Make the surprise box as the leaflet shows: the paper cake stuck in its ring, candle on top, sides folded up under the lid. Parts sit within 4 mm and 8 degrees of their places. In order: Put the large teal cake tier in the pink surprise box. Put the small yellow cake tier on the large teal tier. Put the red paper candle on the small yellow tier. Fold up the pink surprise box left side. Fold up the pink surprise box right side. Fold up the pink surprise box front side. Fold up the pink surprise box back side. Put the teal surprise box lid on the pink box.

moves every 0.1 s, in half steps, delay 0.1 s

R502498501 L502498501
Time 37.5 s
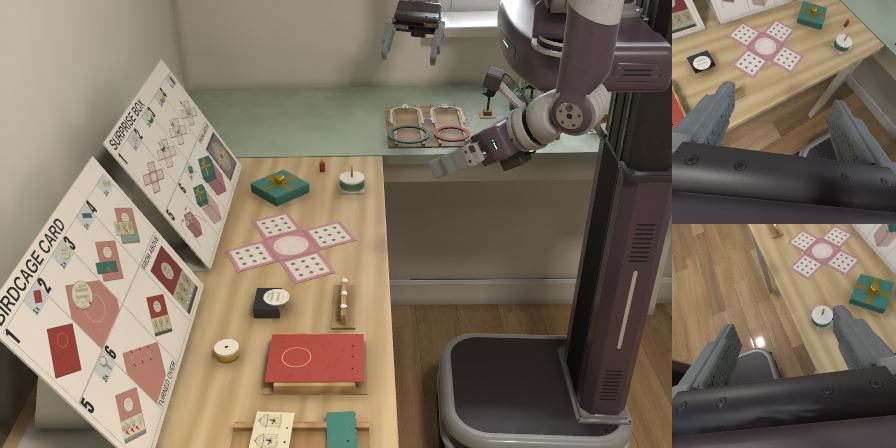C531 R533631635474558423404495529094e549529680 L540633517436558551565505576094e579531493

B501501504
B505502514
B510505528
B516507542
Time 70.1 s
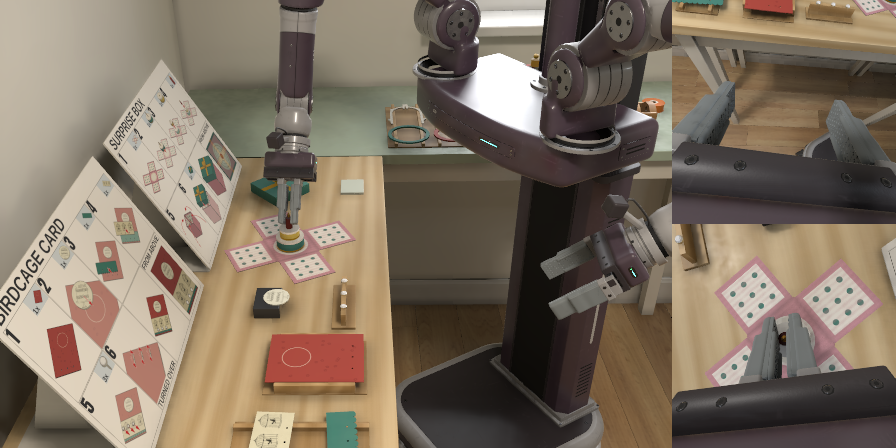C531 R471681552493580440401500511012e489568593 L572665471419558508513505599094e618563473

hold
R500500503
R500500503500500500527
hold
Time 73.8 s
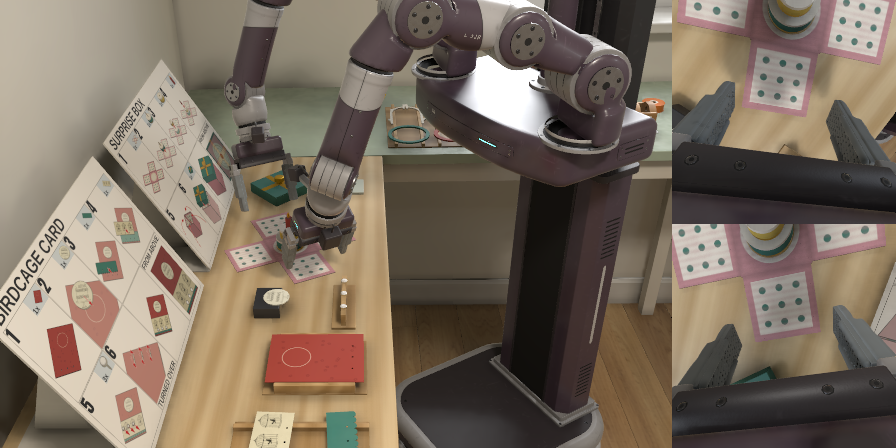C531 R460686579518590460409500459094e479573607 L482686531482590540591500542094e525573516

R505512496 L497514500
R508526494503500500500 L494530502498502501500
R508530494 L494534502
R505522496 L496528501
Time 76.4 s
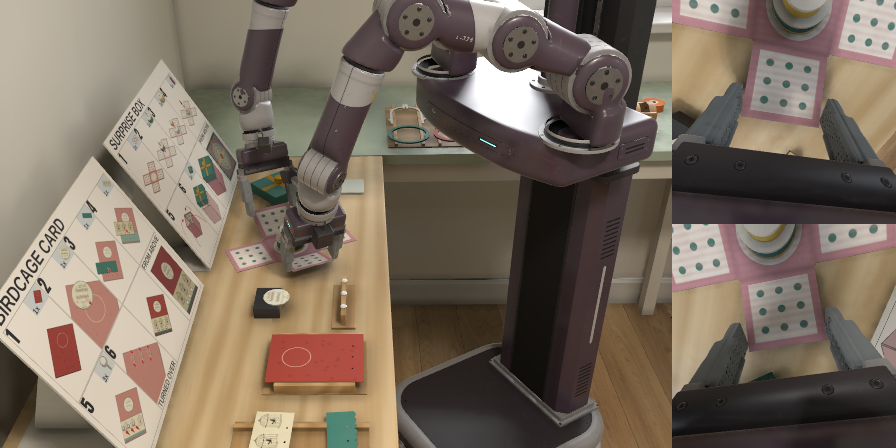C531 R462688577514594469409500459080e481571602 L480688533485594531591500541080e522575520

R509484486 L495482514
R507492490
R505500494496500498500 L499498506504500502500
R500510500488498494500 L503508500511500505500
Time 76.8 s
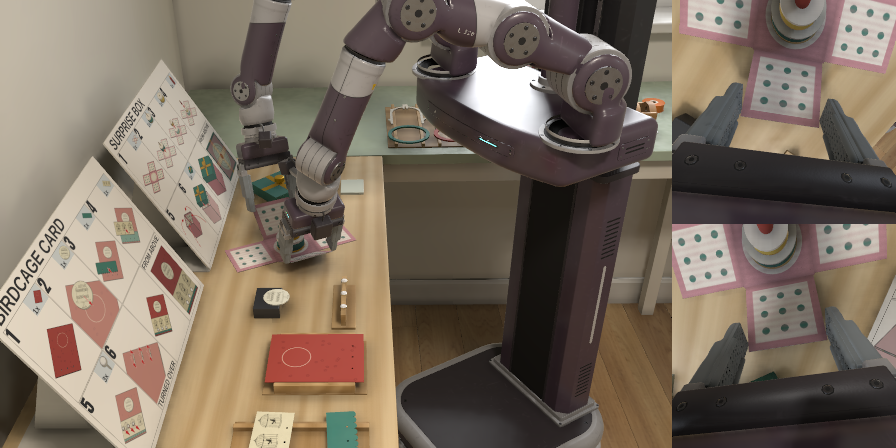C531 R462685576514594469409500458080e482568600 L479685534485594531591500541080e523572522

R496518505480496490500 L508518497520498507500
R496524508477496489500 L509524496524496510500
R495524506479498491512 L509524496521494509512
R500516503486500495500 L508514497514496505500
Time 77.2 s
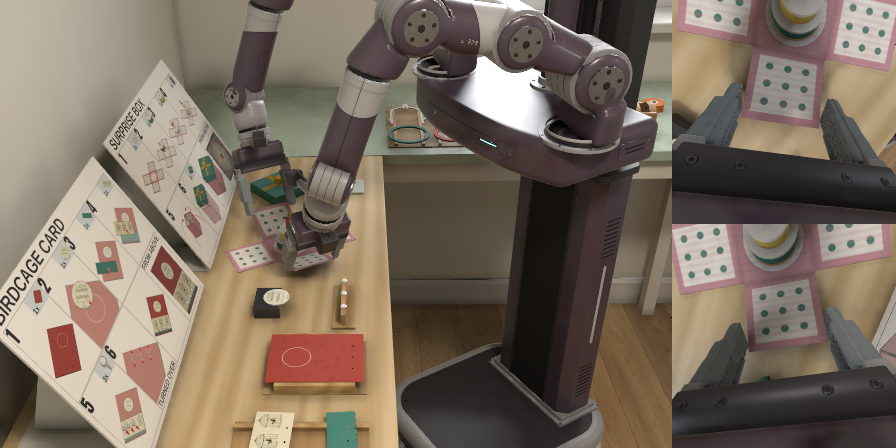C531 R461688577521588458411500455080e478574605 L480689533479588543590501543080e523576516

hold
hold
R503498500500500500500 L504498499501500502500
R500504503495500496500 L503504498505500504500
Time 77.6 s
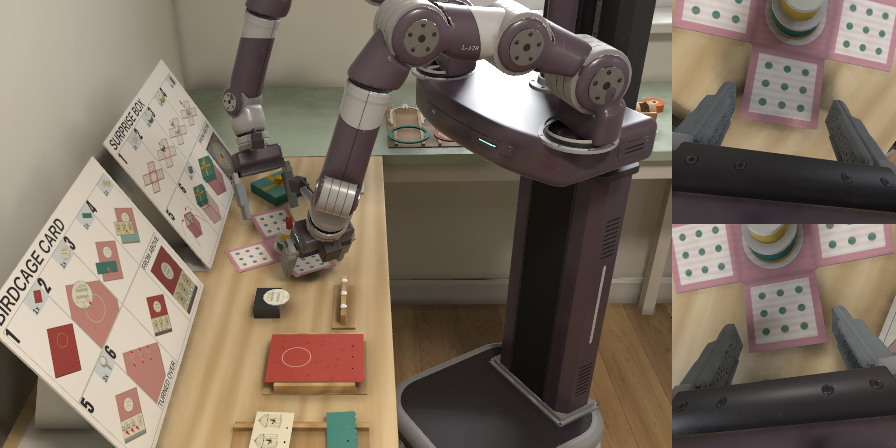C531 R461690577523586454411500455092e477578608 L481691533478586546590500544092e523578514

R498508504489500495500 L504508495509500506500
R500506503 L504508495508500504500
R502502503
R503498500
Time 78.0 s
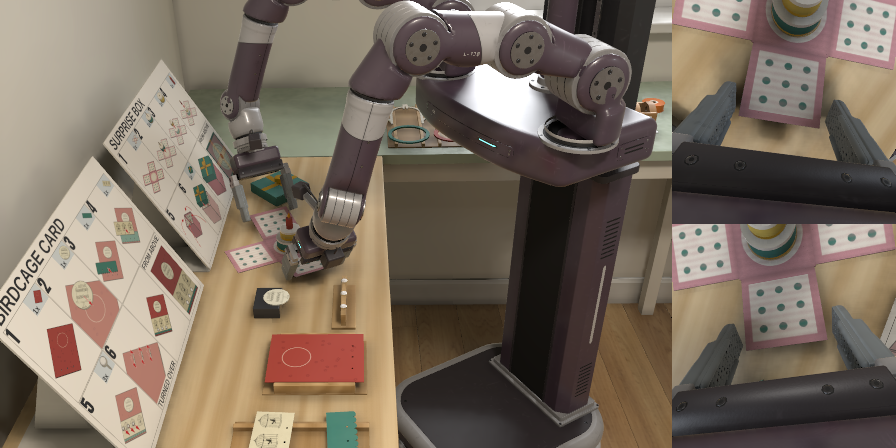C531 R460691578525583450411500455092e475581610 L481692532475583550590500544092e523581511

hold
R502498499500500500485 L503498500500500500485
hold
hold
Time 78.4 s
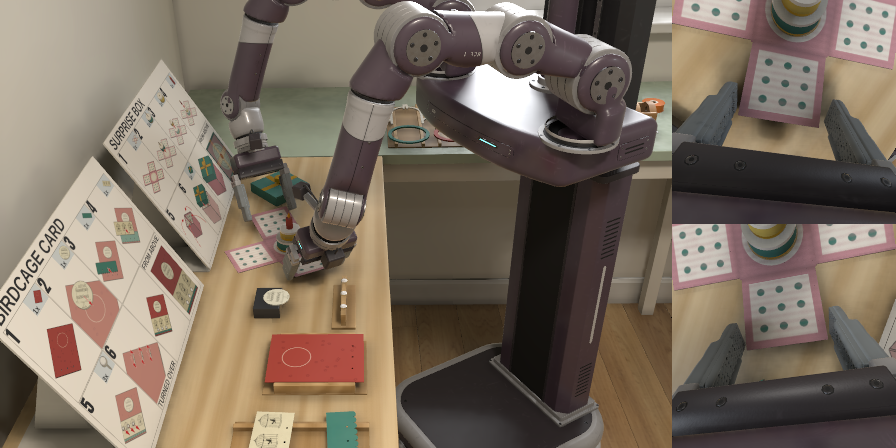C531 R460691578525583450411500455080e475581610 L481692532475583550590500544080e523581511

hold
hold
R502498499500502500496 L503498500500500500496
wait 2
R504496495501502502500 L501496502499500498500
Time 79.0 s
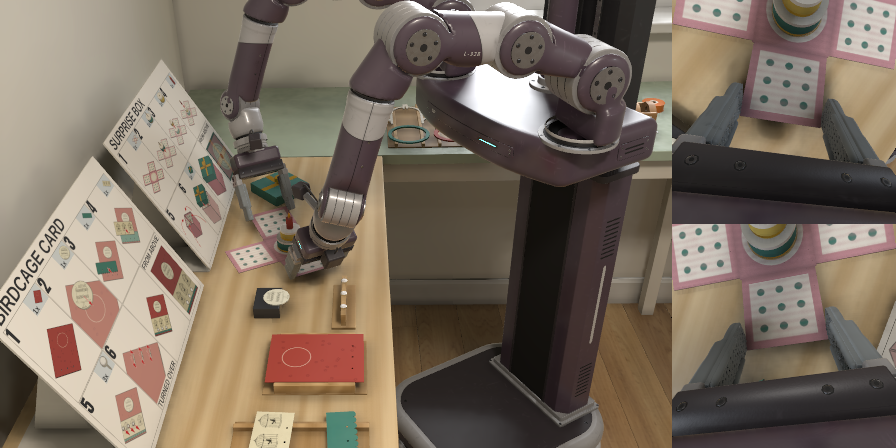C531 R460691578525583450411500455080e475581610 L481692532475583550590500544080e523581511

R505492494505502504500 L499492506495500496500
R506484488516502508500 L498486511484500492500
R510478483525500511500 L497480517476500488500
R512472479527500513500 L495474521475500486500
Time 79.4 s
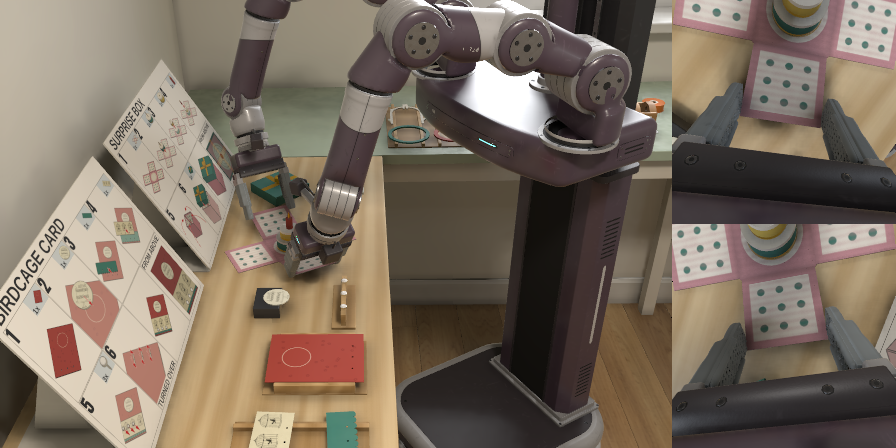C531 R460691578523586454411500455080e477578607 L481691532477586546590500544080e523578514

R514472475520500510500 L490474524480500490500
R515472469504500502500 L487472529493500498500
R518472467490502493500 L483470535512502506500
R522474462478502486500 L481472539523502511500
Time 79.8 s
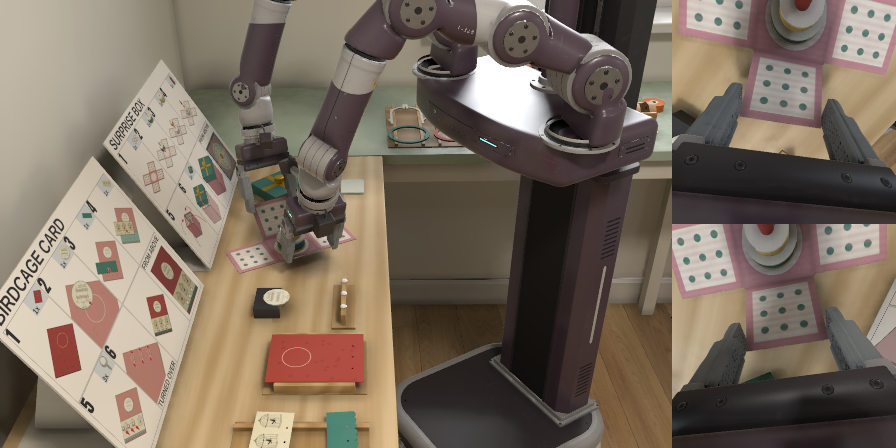C531 R462685575514595471411499455080e483568599 L480686535485594529589500545080e524571523

R522478459474502484500 L481478541528500512500
R524484458473502483500 L480484544531498512500
R523490456473504483500 L480490544531496512500
R524496458474504484500 L479496542527498513500
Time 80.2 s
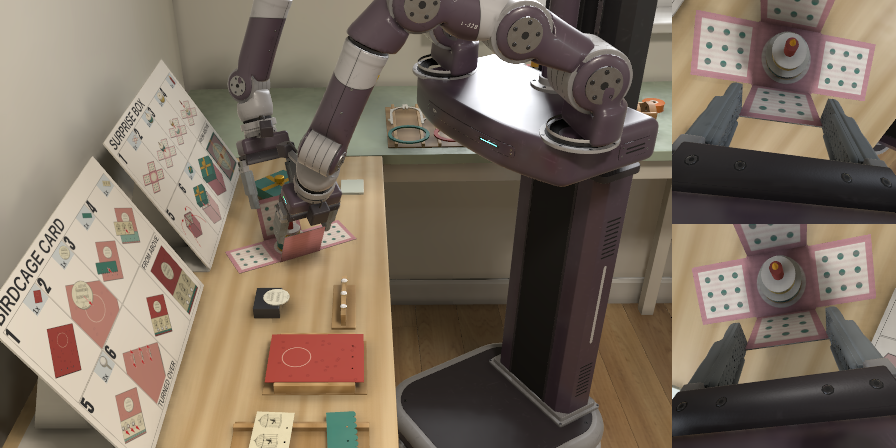C531 R466678567522588457411499454080e483567600 L476679543478587544590501543080e524570523

R523504461478504486500 L482502540523500511500
R520508466483504490500 L485506533519500509500
R516510474487504492500 L489508525514498505500
L495508514
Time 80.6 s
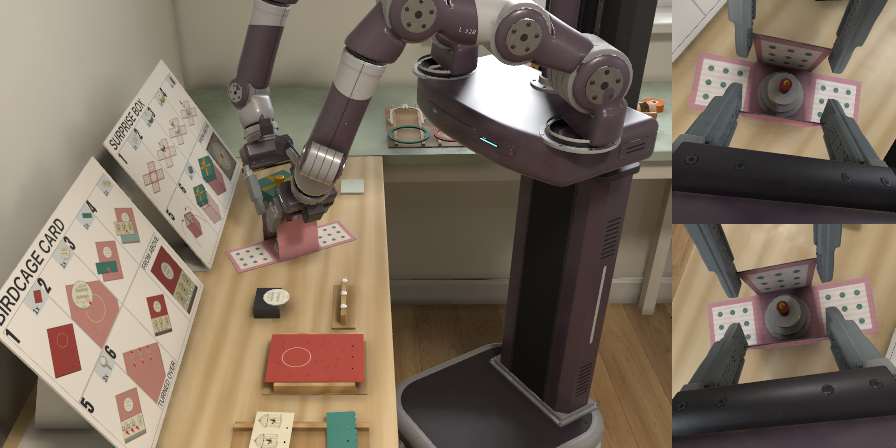C531 R469677560528579445411500454081e482570599 L472678550473579555590501544081e523573523

R505508496499502498500
R500504510506502501500 L506502491499500498500
R494502522510502503500 L512500479492500496500
R486502535514500505500 L520500466487500492500
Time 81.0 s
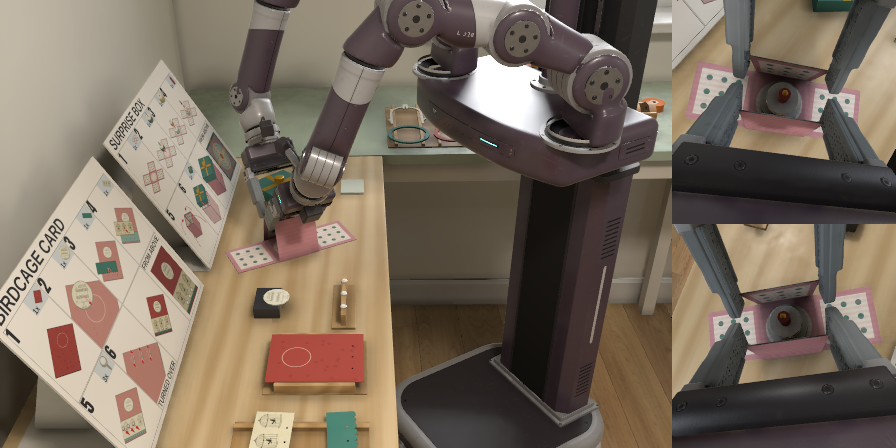C531 R470677558529577442411500455080e482571599 L471678552471576558590500544080e523574523

R482504543516500508500 L522504459483498493500
R481512546520500510500 L524510455481498491500
R482516543520502510500 L523516456481500491500
R488516534516500508500 L520516466484500492500
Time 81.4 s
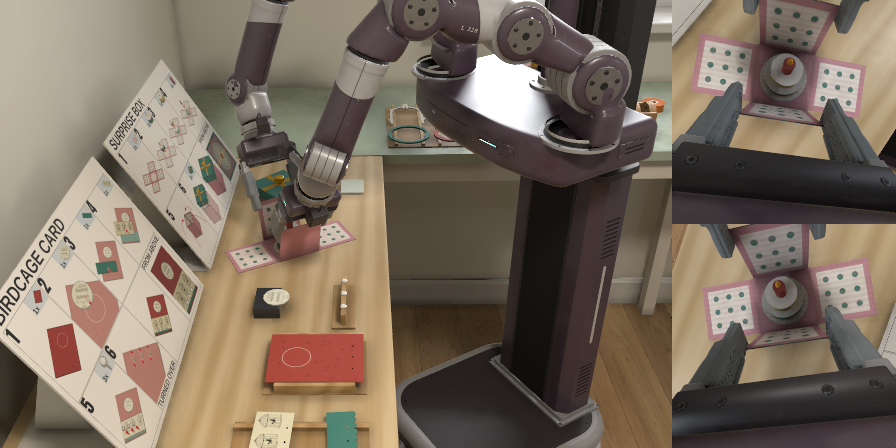C531 R467678565526582448411500455080e482569602 L475678545474582552590501544080e524571521

R490514524512498506500 L514514475488498494513
R495508514508500504500 L509508486492498496500
hold
L504500499
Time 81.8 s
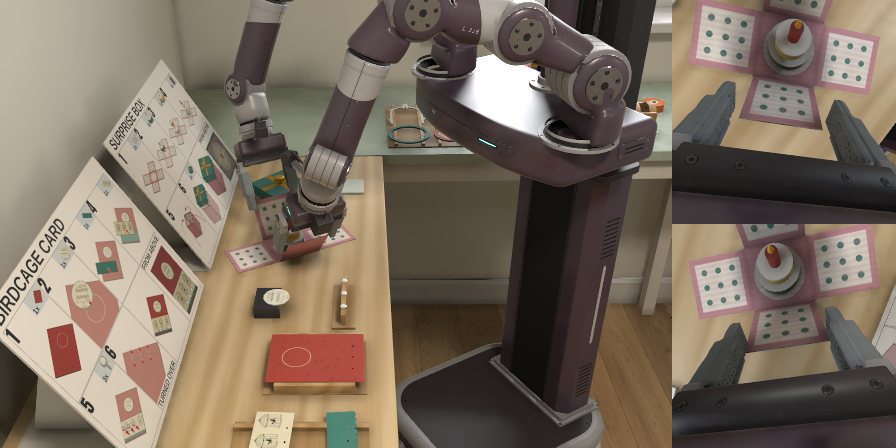C531 R464681571522587456411500455080e481569603 L478682539478587544590500544094e525571519

L505498496
L514486478499500498500
R504500502 L522474459
R508500504503506500500 L526470451497500500500
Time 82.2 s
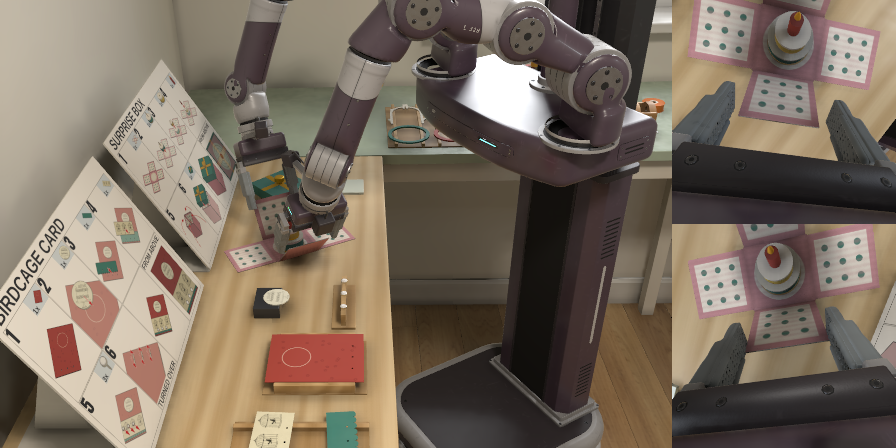C531 R464681571522587456410500455080e482569603 L479681537479588543590500544094e525570519

R512500506504516502500 L524474458
R517500507504524502500 L516484474499500498500
R520502507504530502500 L507492490
R525502507504534502500
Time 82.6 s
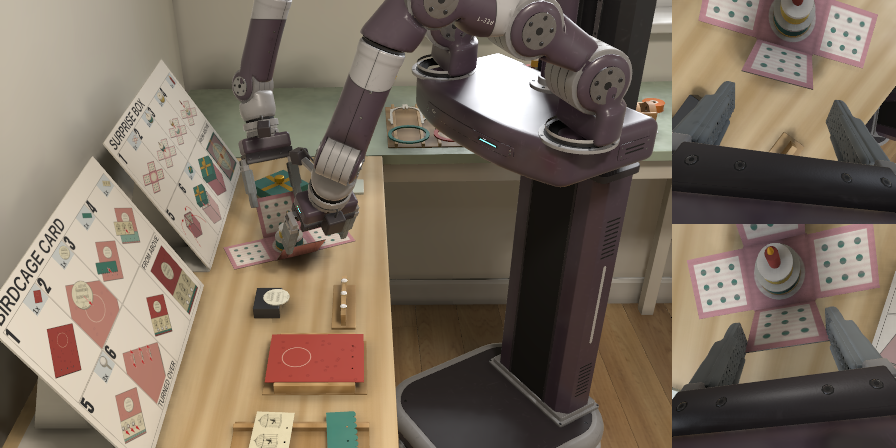C531 R465681572516588456406500465080e483567603 L483676528479588542590501544094e529565514

R526502506504536499500
R527502503504536499500
R527502500506534501500
R530502500506534501500e521488487
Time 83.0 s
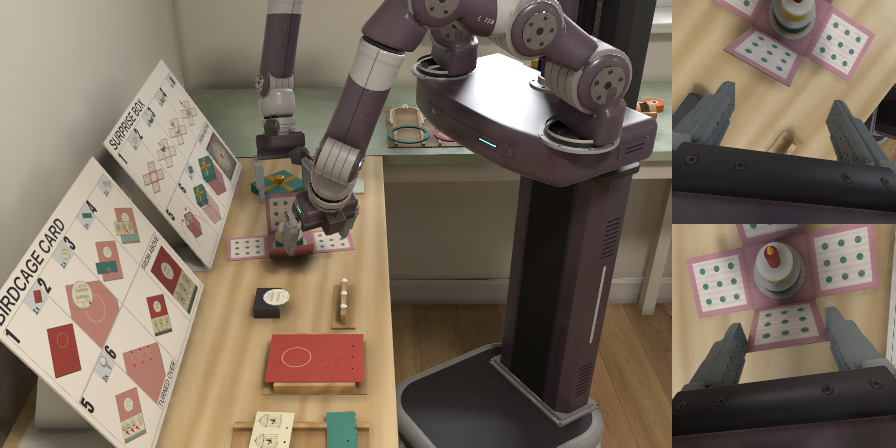C531 R469681573504589455401500490080e487564604 L483676528479588542590500544094e529565514

R529502499504534499500
R528502497504536499500
R526502496504536499500
R527502493504534499500
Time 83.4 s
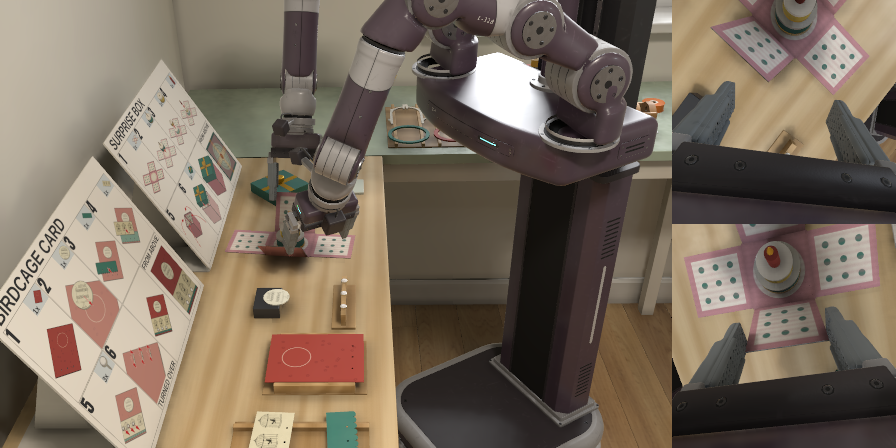C531 R474681573493590458401500516080e492561602 L483676528479588542590500544094e529565514

R526502491506534498500
R526502491506534498500
R525502490503536498500
R525502487503536498500
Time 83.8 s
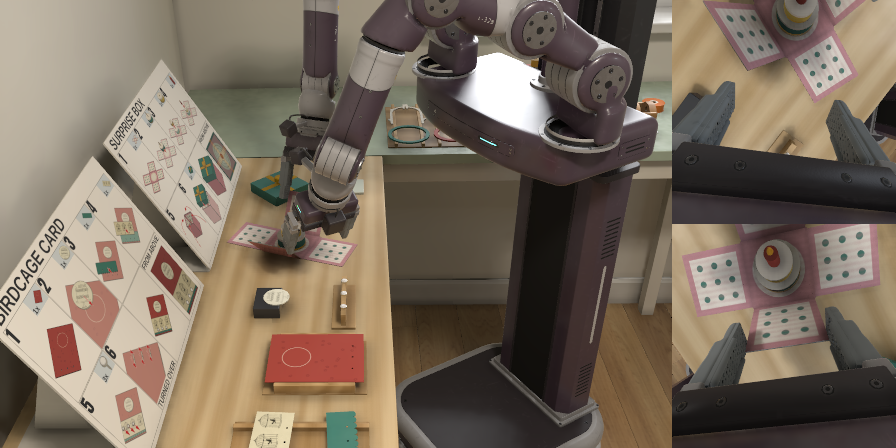C531 R479681572484592464408499540080e500560598 L483676528479588542590500544094e529565514

R524502485505536496500
R524502485505534496500
R521502485503534498500e544504483 Le501500502
R518500487503528498500e562512504 Le498502501
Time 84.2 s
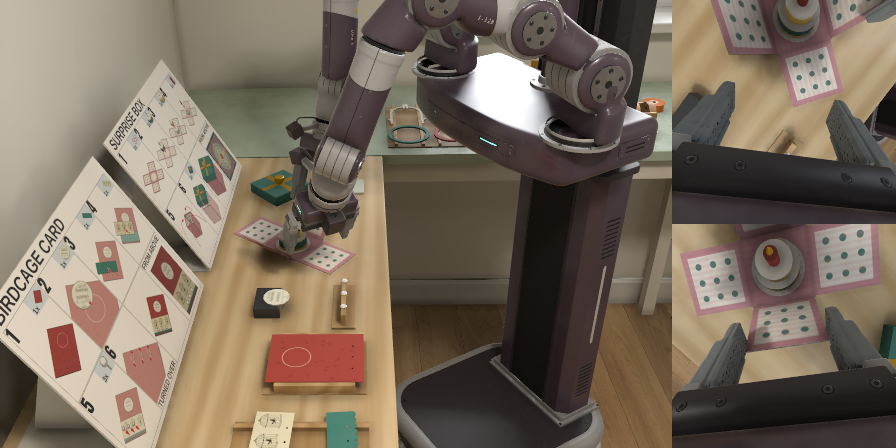C531 R483681570476593471422499562080e509560593 L483676528479588542590500544094e529565514

R513500491502520499500e571522523 Le499500498
R508500494e547516520
R503500498500504500500e516508505
Re502500499
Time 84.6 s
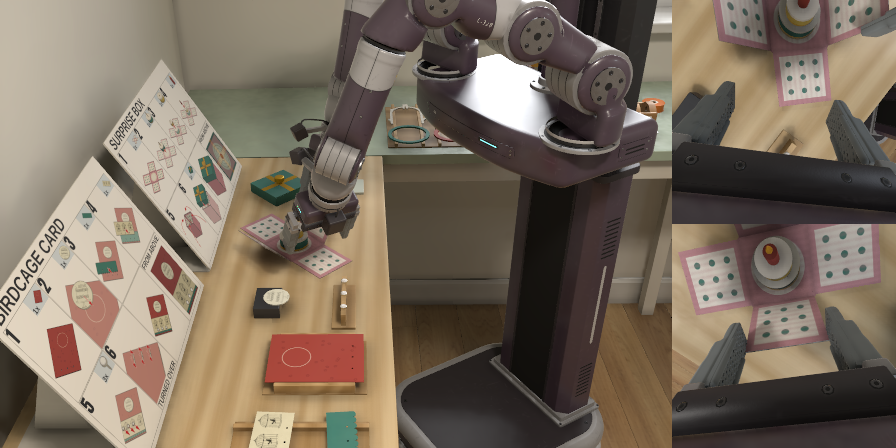C531 R485681568473593476432499573080e521563596 L483676528479588542590500544094e529565514

hold
R502500499500500500514
hold
hold
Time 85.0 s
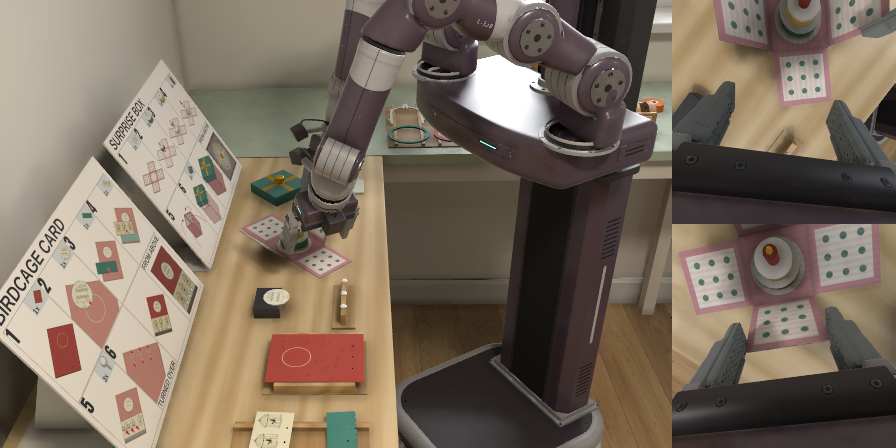C531 R486681568473593476433499574082e521563596 L483676528479588542590500544094e529565514

hold
R504494502 L502500503500498500500
R520482520 L508512511497490500500
R534470540500498500500 L515524521497480500500
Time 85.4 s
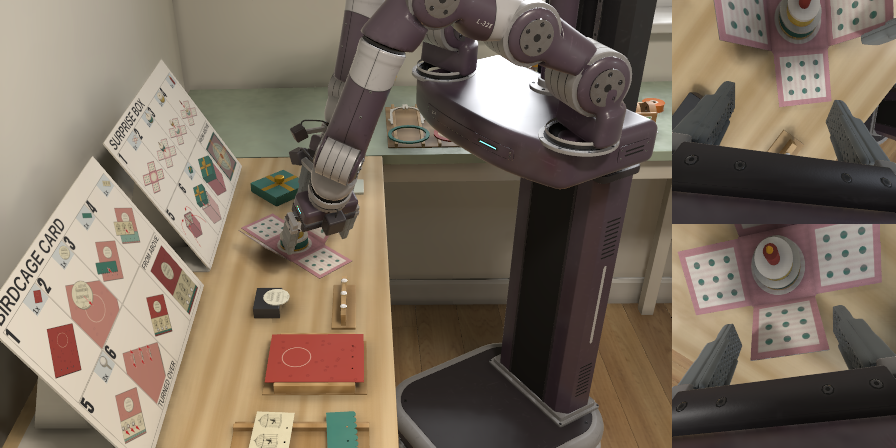C531 R486681568473594477433499574094e521563596 L483676528479588542590500545094e529565514

R523470552500488500500 L523534528497474500500
R500478557500478500500 L524538530496470498500
R471490556502470499500 L520536525496472498500
R450496554503464500500 L516526518498480497500
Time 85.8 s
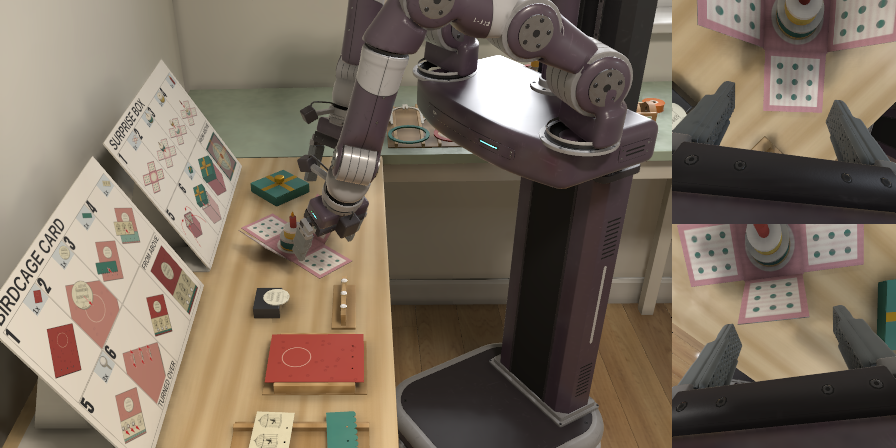C531 R490676577475593474427499568094e521556601 L487683534473589536581500559094e528567518

R442500552501460502500 L510512510499488498500
R438500550498460501500 L506504505
R438500547498462501500
R437502543498464501500
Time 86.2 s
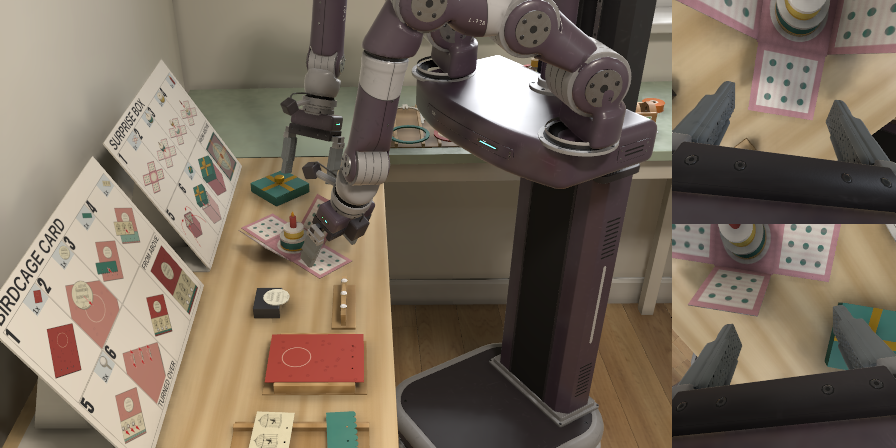C531 R478675587483593468411500545094e504554609 L489686536471590532574500567094e527568521

R443502534498462501500
R456500522500462503500
R479500498504462502500
R498502474507462500500
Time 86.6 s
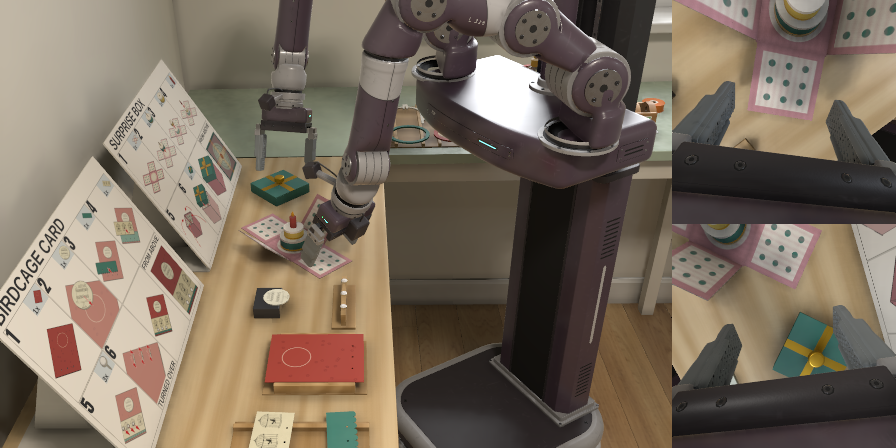C531 R466676594493592463402500519094e491557616 L488686536471590532574500567094e527568521

R508508450510464500500
R507514438510464500500
R499514451507462502500
R492512469504462502500
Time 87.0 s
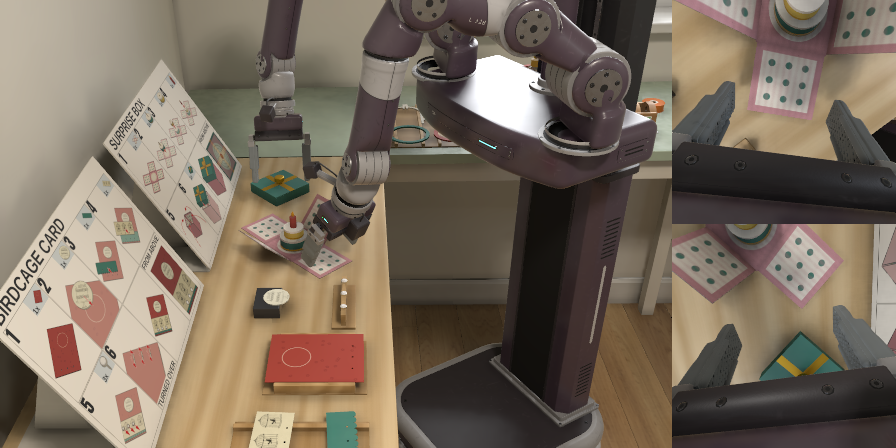C531 R466678586502595468400500492094e488558608 L489686536471590532574500567094e527568521

R486512481504462502500
R484514482504462502500
R479516481504462502500
R476516480504462502500
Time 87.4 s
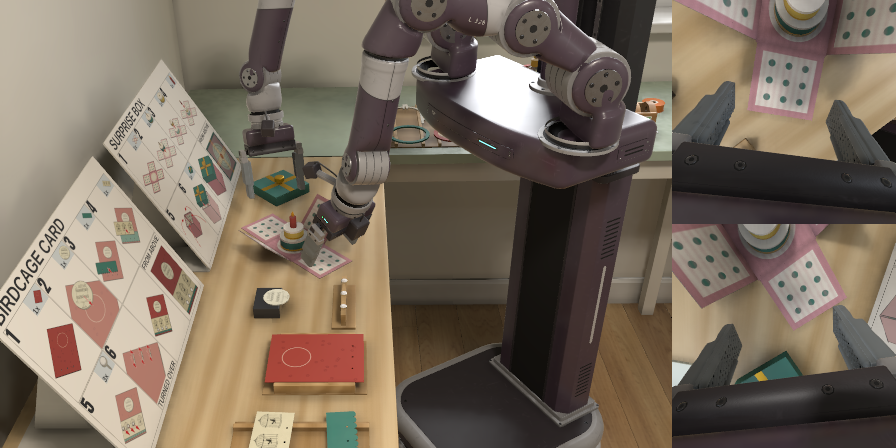C531 R464680581509596472405500468094e485563603 L489686536471590532574500567094e527568521

R473516480504462502500
R474516482502466503500
R479514485501472502500
R483510490501478502500
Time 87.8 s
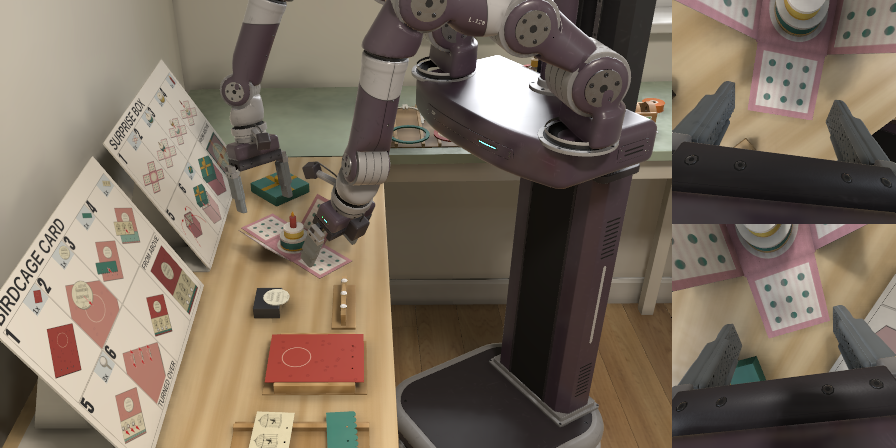C531 R458685577516596479420500441094e482569598 L488686536471590532574500567094e527568521

R491504494501488502500
hold
hold
hold
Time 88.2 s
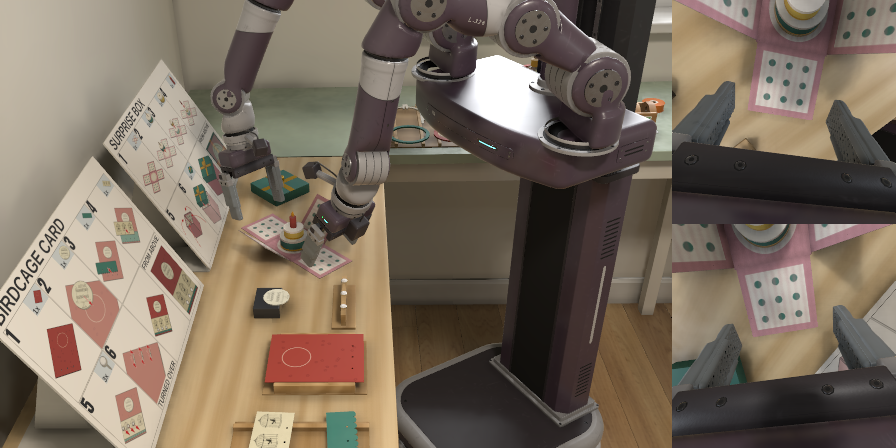C531 R455686576517597481426500433094e480572597 L489686536471590532574500567094e527568521

R508514497 L501514502
R512528496 L502528503501502502500
R510532497 L502530503
R507526500 L503524500
